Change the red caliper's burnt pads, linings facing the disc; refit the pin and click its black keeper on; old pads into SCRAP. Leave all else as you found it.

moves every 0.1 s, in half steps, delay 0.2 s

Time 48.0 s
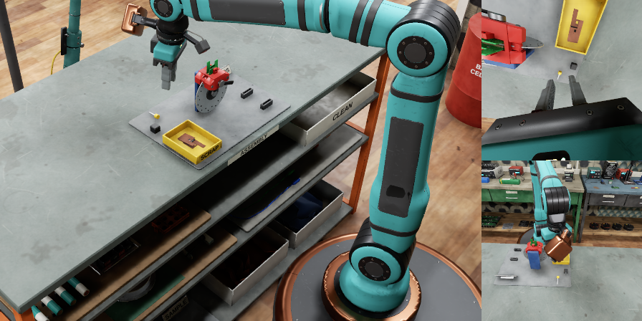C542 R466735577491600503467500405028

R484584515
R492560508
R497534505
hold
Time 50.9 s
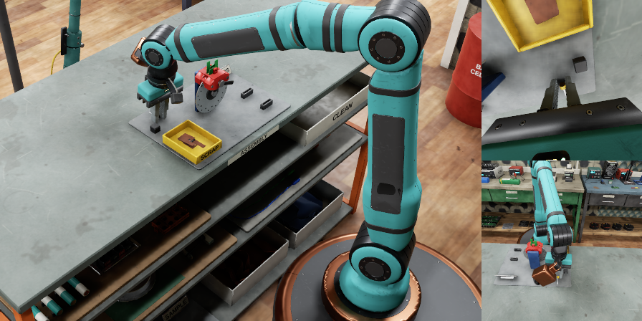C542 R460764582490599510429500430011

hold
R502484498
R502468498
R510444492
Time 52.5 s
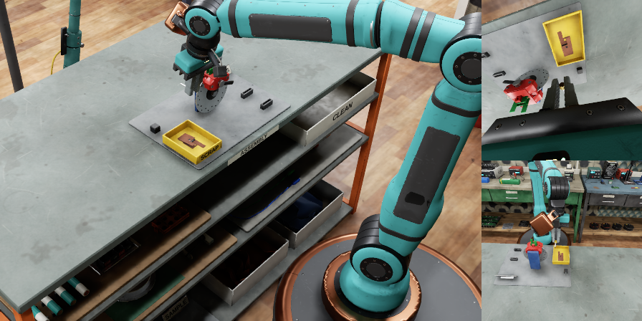C542 R484729566483597516432500427010

R589496559505498505500
R572508570
R554514568
R529518554
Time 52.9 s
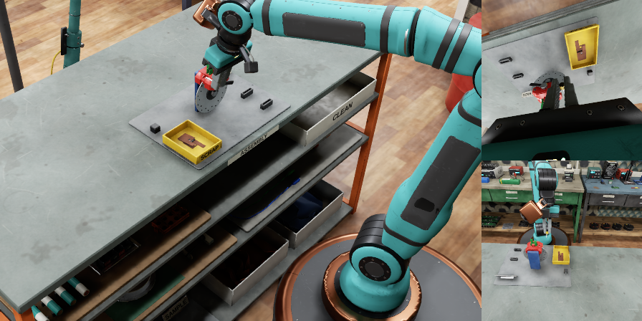C542 R499726570480596517433499426010

R510520537
R501516521
hold
hold
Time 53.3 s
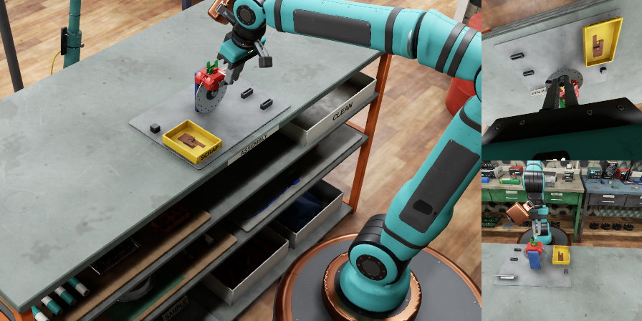C542 R505729579479596518433499426010

hold
hold
R498498502
R495498503
R490498506
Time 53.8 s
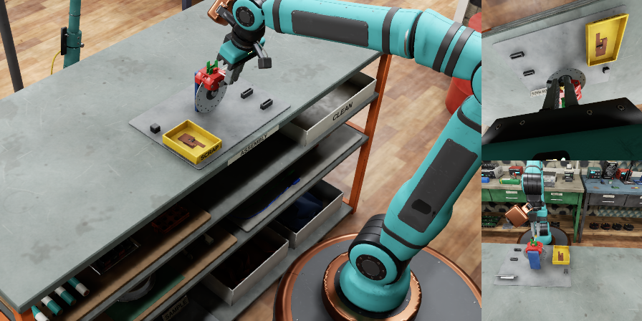C542 R505731580479596518433500426010

R490498508
R488498509
R490498510
R490498510
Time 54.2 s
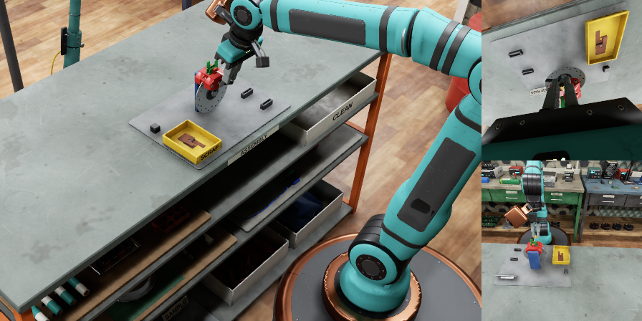C542 R504730581479596518433500426010

hold
hold
hold
hold
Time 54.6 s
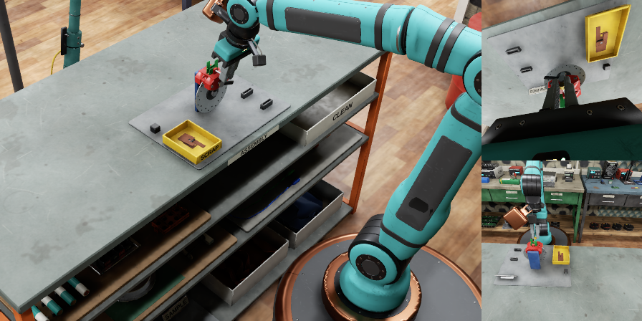C542 R502731583479596518433500426010

R490498508
R482500516
R474500523
R471500526
R477500521502500500500
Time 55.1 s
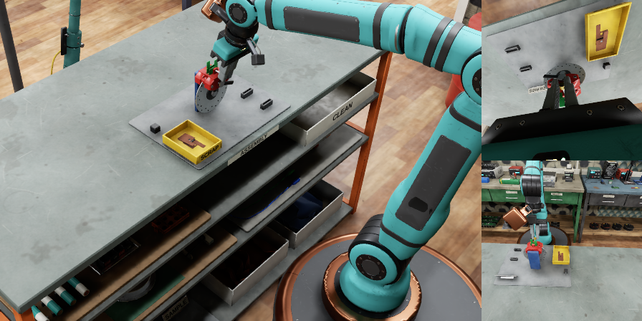C542 R501730583479596518433500426010

R485500513
hold
hold
hold
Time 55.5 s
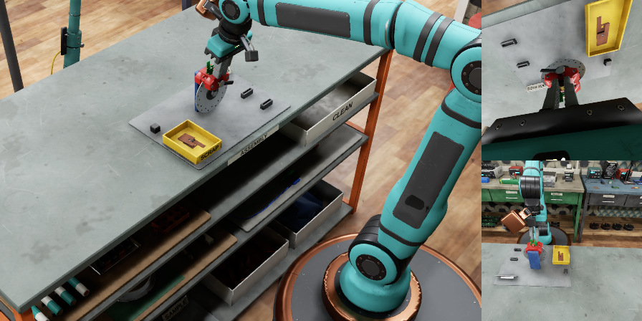C542 R498731586480596518433500426010

hold
hold
R497500503
R500500500502500502518
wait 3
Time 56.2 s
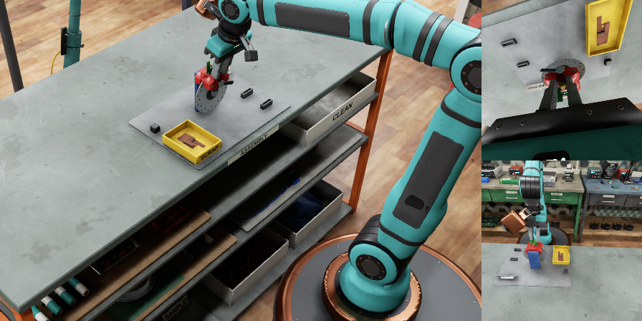C542 R498731587480596518433500426028

hold
hold
R505486495
R506470491
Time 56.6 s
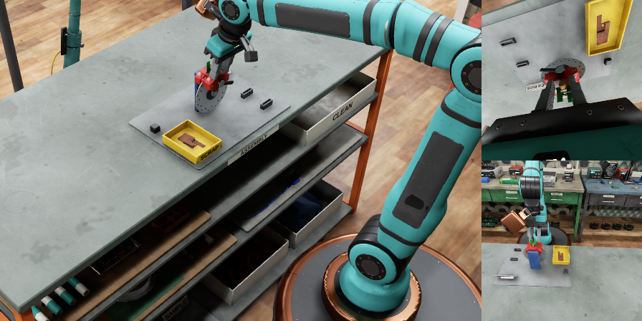C542 R498731587479596518433500426028

R499452477
R488444462502500502500
R465452447503500503500
R441466435503500505506
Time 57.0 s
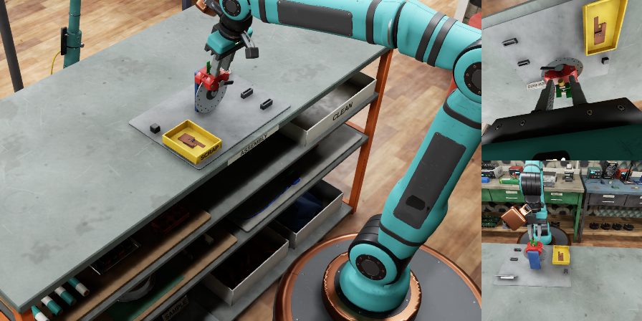C542 R498726585479596519433500426028

R416482430505500505500
R400498426505500505500
R395510431506500508500
R399520438506498508500
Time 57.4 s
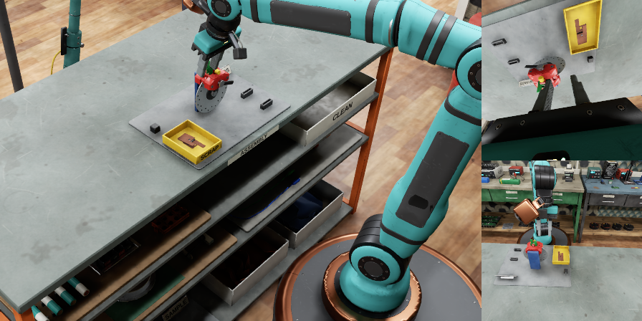C542 R489722576478595521433500426034

R411536451505498507500
R420550463505500507500
R434570475505500507500
R447586488505500507500
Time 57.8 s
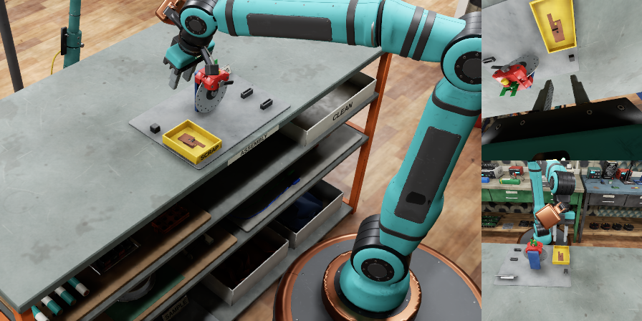C542 R473725566474594524433501425034

R459602499505500507500
R470612507505500507500
R477610513
R480598516
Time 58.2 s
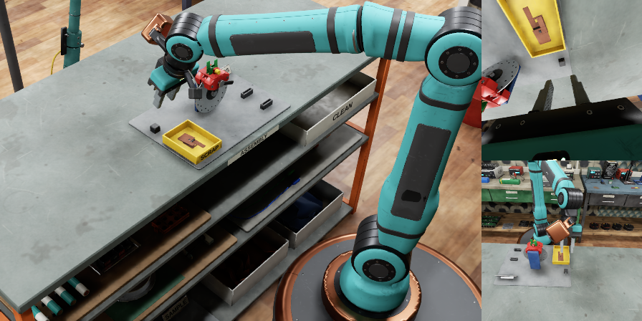C542 R465739565471592527433501426034

R484574515
R489552512
R494530507
R499514504
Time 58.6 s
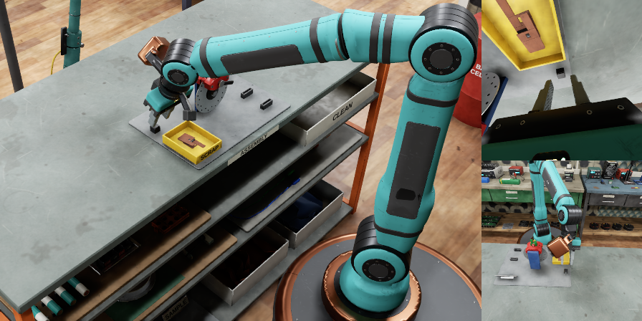C542 R461754567470591527433500426034

hold
hold
hold
R499506504
R496514507500502500500
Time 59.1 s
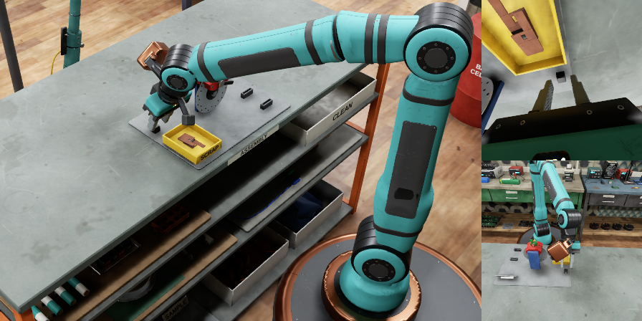C542 R460757568470591527433500426034

R493522511
R493524511
R494524509
R494520507
